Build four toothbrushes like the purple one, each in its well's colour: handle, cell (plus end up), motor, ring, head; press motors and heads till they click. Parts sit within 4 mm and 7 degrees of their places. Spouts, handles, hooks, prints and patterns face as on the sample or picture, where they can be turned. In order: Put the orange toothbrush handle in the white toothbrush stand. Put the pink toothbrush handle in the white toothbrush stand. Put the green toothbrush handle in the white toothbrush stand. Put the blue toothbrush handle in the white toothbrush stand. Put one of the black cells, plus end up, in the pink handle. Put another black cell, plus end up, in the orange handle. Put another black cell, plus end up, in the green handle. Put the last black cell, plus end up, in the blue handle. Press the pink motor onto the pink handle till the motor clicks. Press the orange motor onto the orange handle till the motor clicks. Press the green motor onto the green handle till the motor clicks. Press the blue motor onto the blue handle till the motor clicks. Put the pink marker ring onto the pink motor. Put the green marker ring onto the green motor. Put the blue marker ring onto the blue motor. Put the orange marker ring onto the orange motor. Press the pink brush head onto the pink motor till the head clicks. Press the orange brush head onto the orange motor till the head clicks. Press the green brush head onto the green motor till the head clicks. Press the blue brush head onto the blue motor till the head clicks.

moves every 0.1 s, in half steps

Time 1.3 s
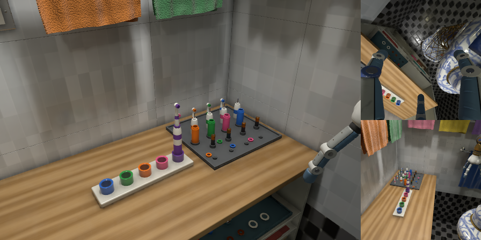C530 R570574333500600501444501417142t500418647i571541647m429541647e553506253

hold
R500494500
R500480500e500482500
R500464500e500464500
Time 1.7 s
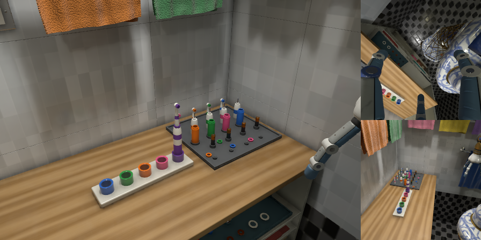C530 R570570333500600501444501417142t500418647i571541647m429541647e553505253

R500454500e500456500
R500450500e500458500
R500454500e500458500
R500458500e500458500
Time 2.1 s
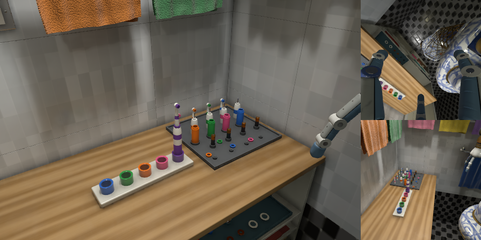C530 R570560333500600501444501417142t500418647i571541647m429541647e553496253

R500460500e500458500
R500468500e500458500
Re500472502
hold
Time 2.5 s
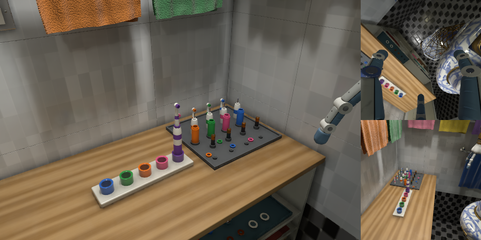C530 R570555333500600501444501417142t500418647i571541647m429541647e552487253

hold
hold
hold
R481500503500502500500t500502500i498499500m502499500
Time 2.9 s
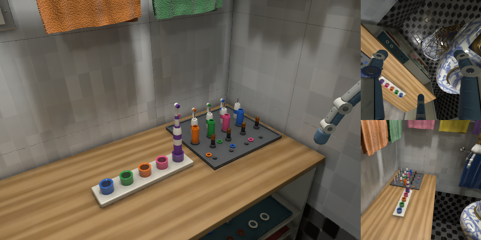C530 R570555333500600501444501417142t500418647i571541647m429541647e552488253

R462504505500504500500t500508500i493496500m507496500
R445506507500506500500t500512500i490494500m510494500
R430508508500508500500t500511500i491495500m509495500
R415510510500508500500t500508500i491495500m509495500
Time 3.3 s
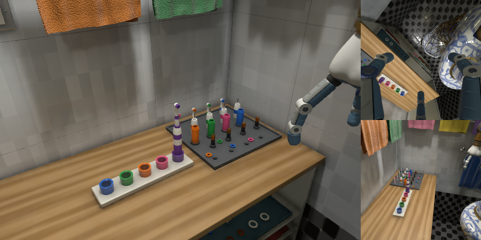C530 R556557335501600501440501420122t500431647i560535647m440535647e550487253

R403512511500510502500t500506500i491495500m509495500
R398512512500510502500t500505500i491495500m509495500
R398512512500510502500t500505500i491495500m509495500
R396514511500510502500t500507500i491495500m509495500
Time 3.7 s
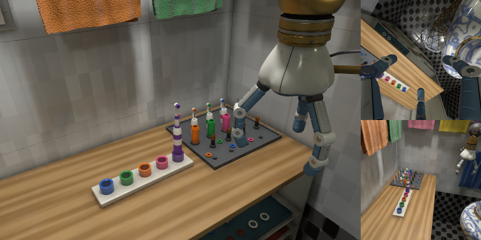C530 R534559337501600500434501425101t500438647i549529647m451528647e546484257

R396512511500512502500t500508500i491494500m509494500
R398512512501512502500t500508500i491494500m509494500
R398512512501510502500t500508500i490494500m510494500
R396512513500510502500t500508500i490494500m510494500
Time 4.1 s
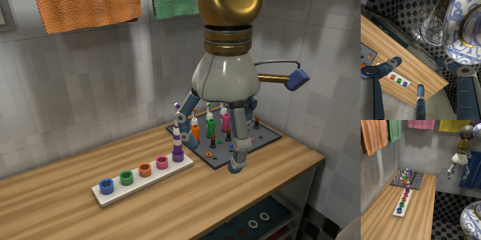C530 R512562339501600500428501431077t500448647i538522647m462522647e540482264

R396512513500510502500t500508500i489494500m511494500
R396514513501510502500t500510500i489494500m511494500
R398512514501510502500t500512499i494497499m506497499
R398512514500512502500t500512499i494497499m506497499
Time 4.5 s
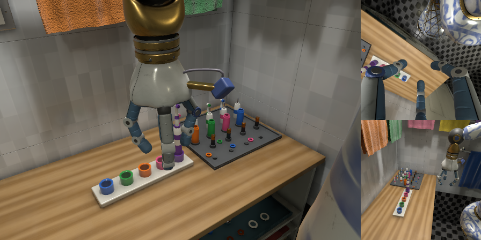C530 R489565342501600500423501437052t500461647i528516647m472516647e530479274

R396512513501512502500t500513500
R396512513501510502500t500504499i493496498m507496498
R396512513501510502500t500518493i474485487m526485487
R396514513501510502500t500503500i500500501m500500501
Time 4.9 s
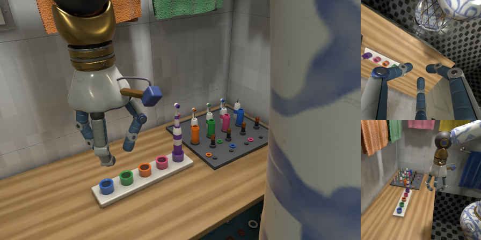C530 R467568344501600500418501443019t500476643i512507641m488507641e516480283

R396512513501510502500t500513496i489493495m511494495
R396512513500510502500t500494504i513508506m487508506
R398512514500510502500
R396514513501510502500
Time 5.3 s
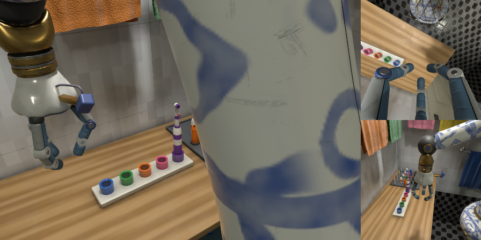C530 R444571347501600499413500450035t500473646i521513646m479513646e501483292

R398512514501512502500
R408510512502510500500
R423510512502508500500i501500500m499500500
R438508507501506502500
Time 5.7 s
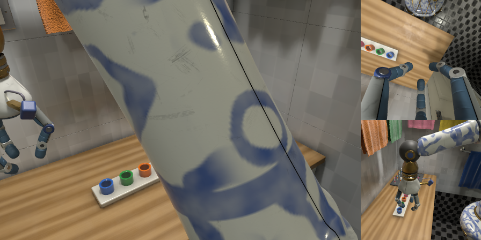C530 R426573349501600500410501456040t500472647i524514647m476514647e487490298

R453506505501504502500
R474502504
hold
R500498500500500502500
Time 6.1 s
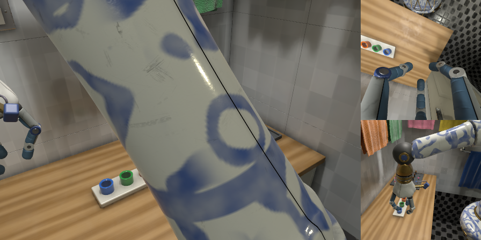C530 R421574349500600500410500457040t500472647i524514647m476514647e483493300

hold
hold
B500495497
B501488492
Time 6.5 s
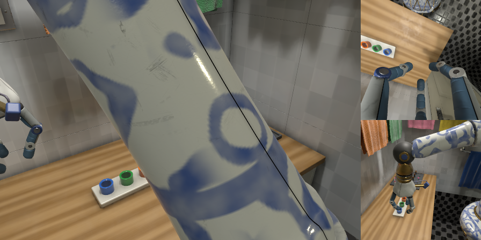C530 R422574351500600500409500458040t500472647i524514647m476514647e483493301

R503500505 B501479487
B501470481
B501462476
B502456472
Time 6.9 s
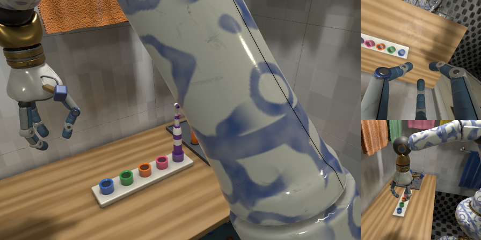C530 R435574370500600500407500464040t500472647i524514647m476514647e492493314

B502450469
B502446466
B502443464
B501441463
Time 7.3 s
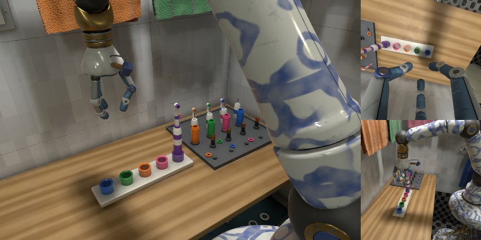C530 R460574400500600500404500474040t500472647i524514647m476514647e509493337

B501440463
B502441464
B502444465
B501448467
